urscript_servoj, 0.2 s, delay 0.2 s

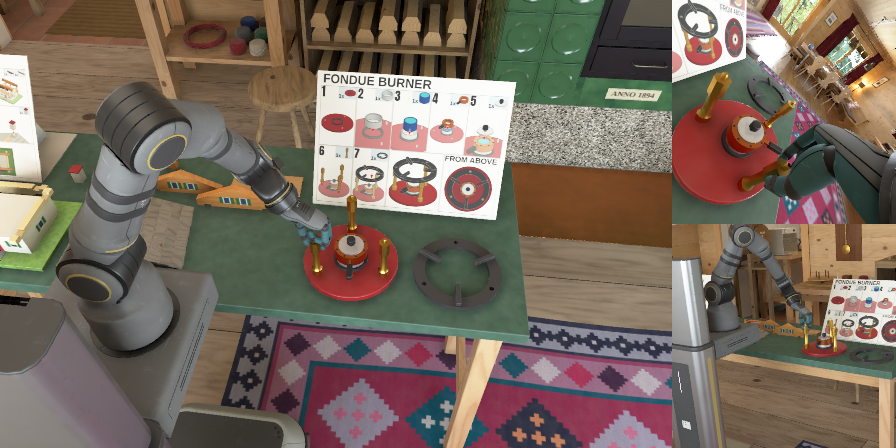R joints 89 24 56 134 98 -53 -49, 285 -259 108, 0 0 -100, -22 -98 0, 10, tips 13 24 105, 13 56 105, 5 36 62. Torso joints 573. Base. Camera -402 -422 936, 66 12 -74, 14 -99 -3
servoj([1.5451, 0.4269, 0.9775, 2.3399, 1.7094, -0.9294, -0.8510])
rq_move(224)
set_thumb([0.013, 0.024, 0.105])
set_index([0.013, 0.056, 0.105])
set_middle([0.005, 0.036, 0.062])
set_torso([0.573])
set_base([0.000, 0.000, 0.0000])

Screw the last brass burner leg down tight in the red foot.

servoj([1.5672, 0.4037, 0.9806, 2.3658, 1.6699, -0.8780, -0.8773])
rq_move(255)
set_thumb([0.013, 0.034, 0.101])
set_index([0.015, 0.045, 0.102])
set_middle([0.005, 0.036, 0.059])
set_base([0.000, 0.000, 0.0002])
